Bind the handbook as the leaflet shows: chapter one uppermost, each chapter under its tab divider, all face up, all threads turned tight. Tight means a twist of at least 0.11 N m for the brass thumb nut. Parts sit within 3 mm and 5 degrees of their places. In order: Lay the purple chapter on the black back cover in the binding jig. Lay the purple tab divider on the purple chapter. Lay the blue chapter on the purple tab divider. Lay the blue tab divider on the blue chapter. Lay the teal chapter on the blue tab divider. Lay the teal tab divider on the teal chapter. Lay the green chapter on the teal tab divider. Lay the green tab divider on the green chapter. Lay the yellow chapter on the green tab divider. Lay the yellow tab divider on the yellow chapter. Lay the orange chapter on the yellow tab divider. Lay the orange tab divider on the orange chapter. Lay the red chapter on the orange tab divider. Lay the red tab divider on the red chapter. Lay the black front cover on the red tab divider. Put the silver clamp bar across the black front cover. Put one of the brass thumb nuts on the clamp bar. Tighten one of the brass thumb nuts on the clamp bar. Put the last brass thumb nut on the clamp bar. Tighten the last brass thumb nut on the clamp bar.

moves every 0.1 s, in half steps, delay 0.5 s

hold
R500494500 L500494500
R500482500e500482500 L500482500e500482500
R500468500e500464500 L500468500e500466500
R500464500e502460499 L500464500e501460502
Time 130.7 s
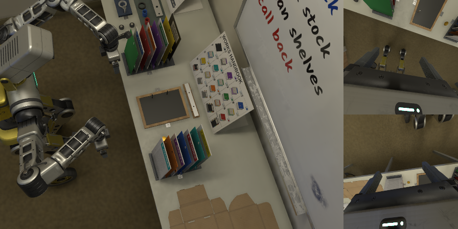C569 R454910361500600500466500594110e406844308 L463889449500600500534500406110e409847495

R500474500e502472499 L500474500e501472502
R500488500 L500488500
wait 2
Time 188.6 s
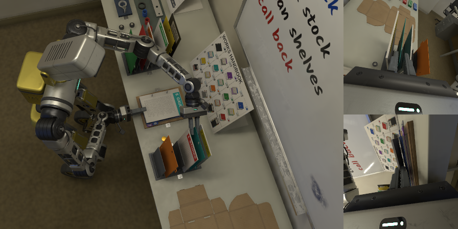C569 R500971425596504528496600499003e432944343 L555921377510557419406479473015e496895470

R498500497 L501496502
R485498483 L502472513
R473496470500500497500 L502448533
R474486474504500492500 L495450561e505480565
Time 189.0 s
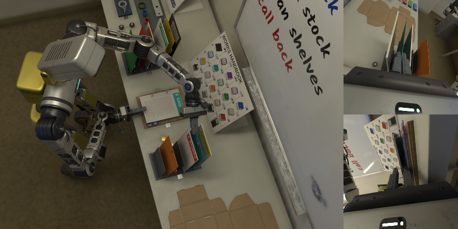C569 R500971425596504529496600499011e432944343 L555921377511557419406479473001e496895471

R482474486510500483503 L484468583
R490462497514498475500 L477482601
R495452504517496468500 L471488607
R493448507517496465500 L470490606500502503500
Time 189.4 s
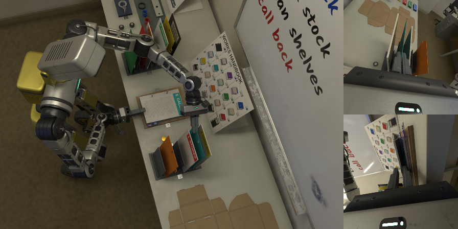C569 R497971421596504529496600499011e430943339 L555916381511557419406479473001e497893474

R489450505520498466505e516502515 L468490602499500506500e467500591
R486452501520498466500 L461490590498498511500e465494585
R483452500519496464500 L455490577497496520500e462496574
R478454496517496465500 L447488563496492528500e465502560
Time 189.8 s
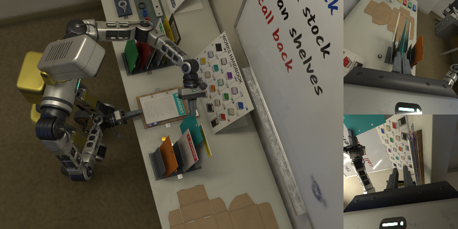C569 R495963420594485530513599508014e429943338 L551911401511557419406480473001e494893495

R474458494518496467504 L441486555495490534500e464498556
R470460492518496467500 L439488549494490536500
R475470493516498474500 L444488546496492535500
R488486497508500487500 L464492529498496524500
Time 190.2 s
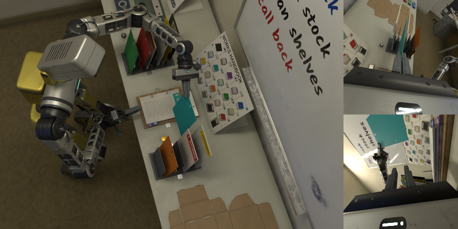C569 R492953420586458528537590522019e432944341 L543908420508557418408472472001e487893513

L487496509
hold
hold
L475494520498494514500
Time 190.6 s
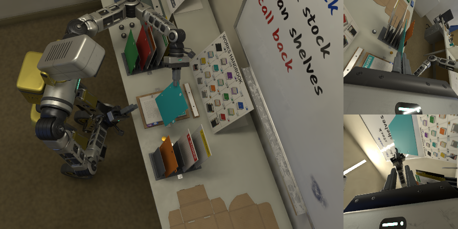C569 R486944419573436523555576534023e434944344 L530906431500555417421449466001e479892524

L454488536496490528500
L462490530496494522500
hold
hold
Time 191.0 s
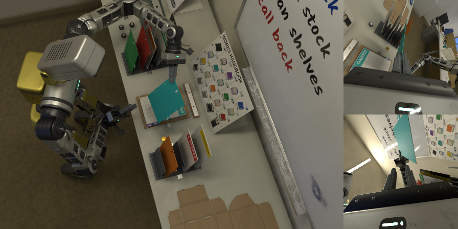C569 R485944419572435523556575535023e434944345 L529905432498555416423446466001e478892525

hold
R503490500503500493500 L490496517497496510500
R506482501505498489500 L480492530496494518500
R504486502504498492500 L483492525498494514500
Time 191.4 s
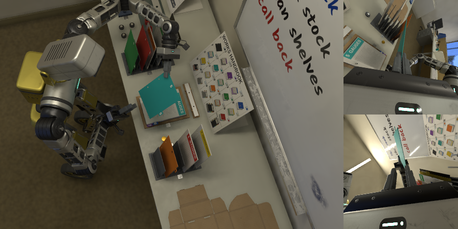C569 R485944419573435523556575535023e434944345 L522904437495552415433435464001e473891531

hold
L500500500
hold
hold
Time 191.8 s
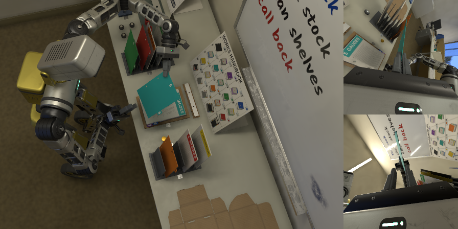C569 R486942419570432522559572536023e435944345 L520903440494551414438431464001e470891533

hold
R516484505500500500496
R533468511500500500491
R540460511
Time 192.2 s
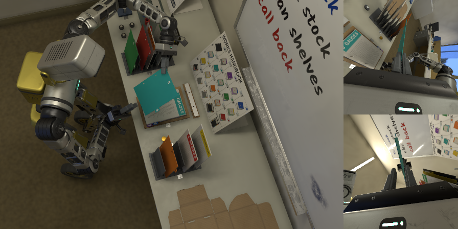C569 R486942419569431522560571537023e435944346 L520902441493551414440429463001e469891534

R536464509
R522478506
R508492504
hold
R500500500500500500486
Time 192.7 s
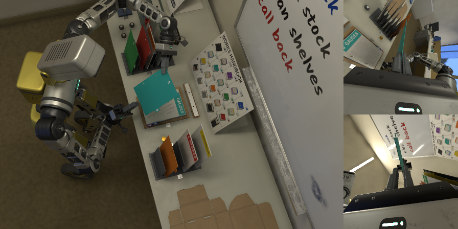C569 R491937420569431522560571537014e438942346 L520902441493551414440429463001e469891534

hold
hold
R499500498
L500500500500500500514
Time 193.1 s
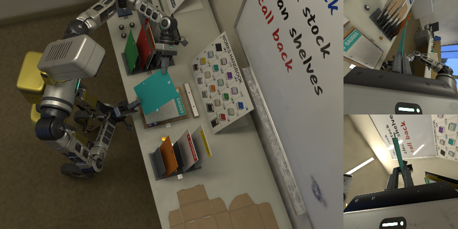C569 R494933422569431522560571537014e440942346 L519902441493551414440429463001e469891534

hold
hold
hold
L502496506
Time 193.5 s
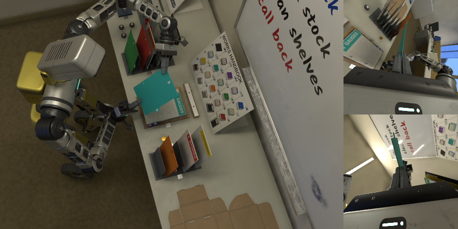C569 R494933422569431522560571537000e440942346 L519902441493550414440429463001e469891534

L510474537
R503504500498502501500 L517454564
R506516501492502513500 L512468548504502502500
R510530500488502524500 L503504510511502505500
R512540496485504531500 L498548477520504508500e523496484
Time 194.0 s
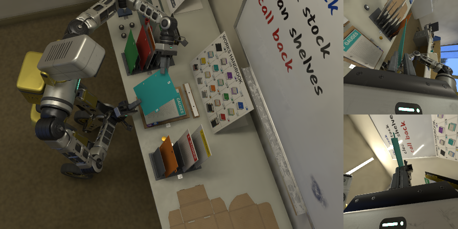C569 R494933421569431522560571537000e440942346 L519902441493550414440429463015e469891534

R512542496482504533500 L497578458526506508500
R512542499480504534500 L498594450530508510500
R512544496482504533500e487494482 L498600447534508513500
R510546497482504533500e489494485 L498602450535508511500
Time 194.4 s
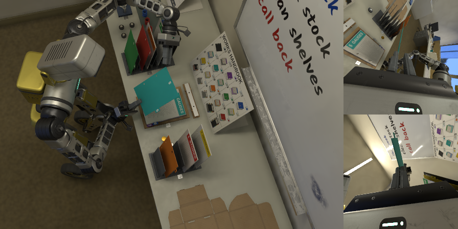C569 R495936422573436524555576534000e438942344 L522896451492552415440429462015e469888535

R510544497482504533500 L498602450534508510500
R510544497483504535500 L498602450534508510500
R509544496483504535500 L498598450533508511500
R506542495483504532500 L497590455530506510500
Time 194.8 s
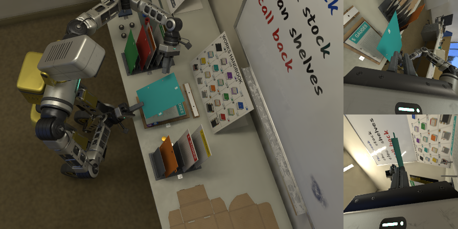C569 R498945421587459528536591521000e435942339 L521913442484567427443434451015e478890526

R506534495484504526500 L497576462527504507500
R503520498492502516500 L499546478518504504500
L500516493506502501500
R500502500498500501500 L500500500
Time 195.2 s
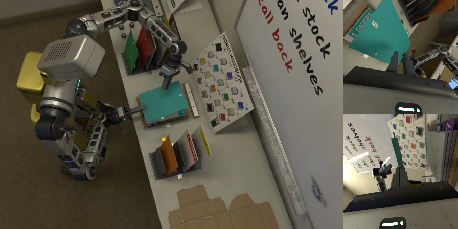C569 R500954420595486529512599508000e432942337 L521935431474581448445443439015e488894511

hold
hold
hold
R496498515 L502474530490508490500
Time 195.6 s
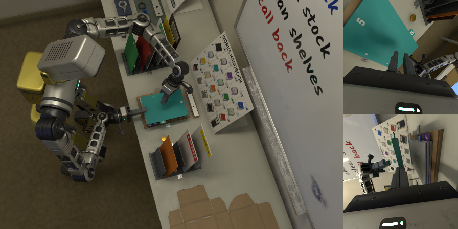C569 R501960420596504527496600499000e431942336 L521948424468587462445450432015e492897500

R494500529 L505448561482516479500
R492506530 L506436577478520474500e465474585
R495514516 L506436572478520476500e462474577
R497520507 L507436571478520476500e459478569
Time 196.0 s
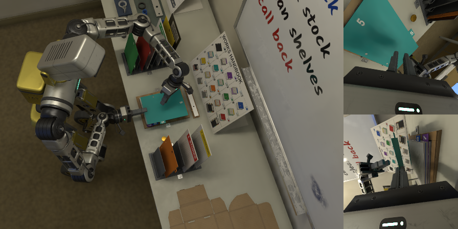C569 R501961420596505527496600498000e432942336 L521948424468587462445450433015e492897500

R500526503 L506436572480520475500
R500534500 L504438574480520475500
R500540500e503502510 L504438574478520476500
R500528500 L504438574478520476500
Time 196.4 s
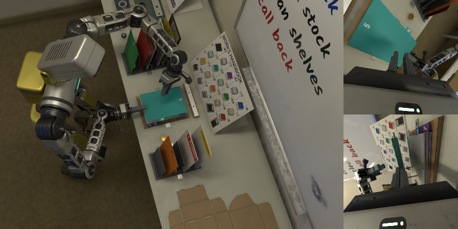C569 R500961425596504527496600498000e431944341 L522938437476586454431452446015e485892517

L504438574481520477500
L502446578482516479500
L499458584484510482500
L498472593487504485500
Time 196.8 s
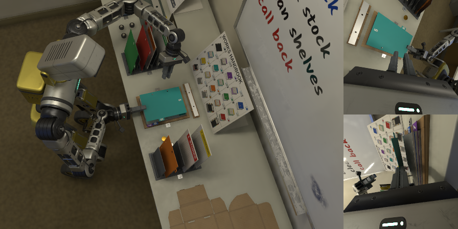C569 R500968425596505527496600498000e431945343 L523924452484581444416459464015e475889529

L497482598489498488500
L494492604493492490500
L491500607495490494500
L490502609496488495500
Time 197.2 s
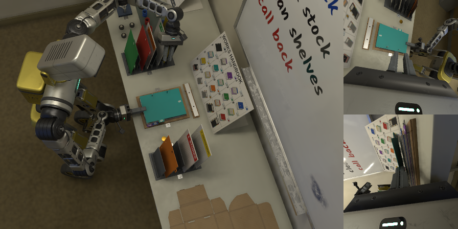C569 R500970425596505527496600498000e432945343 L523912469490575434407470480015e465886538

L490504606495488496500
L486510599496492495500
L482516587498496497500
L485514561
